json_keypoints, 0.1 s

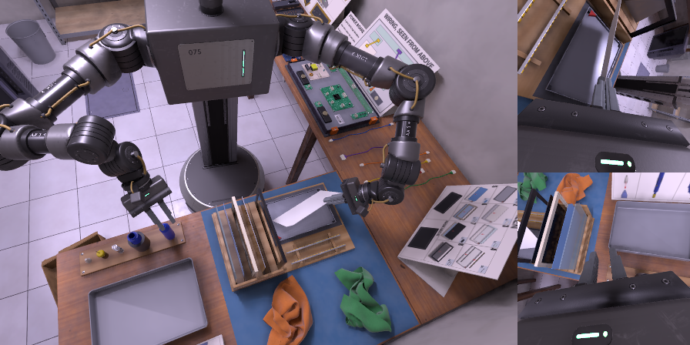R 535 -217 244, 57 30 -76, 46 -89 0, 22. L 529 304 130, -24 -65 -72, -80 -29 53, 0. Base. Camera 798 -78 977, -44 18 -88, 23 97 8
{"right": {"points": [466.6, -252.4, 335.7, 525.9, -198.0, 244.2, 544.9, -235.0, 244.0]}, "left": {"points": [556.9, 382.7, 216.3, 520.7, 301.2, 135.4, 536.6, 307.1, 124.8]}, "base": [0.0, 0.0, 0.000]}

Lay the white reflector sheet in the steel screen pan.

{"right": {"points": [466.8, -252.4, 335.6, 526.1, -198.1, 244.1, 545.1, -235.1, 244.0]}, "left": {"points": [558.7, 380.9, 207.8, 521.0, 300.3, 126.7, 537.3, 306.1, 115.9]}}
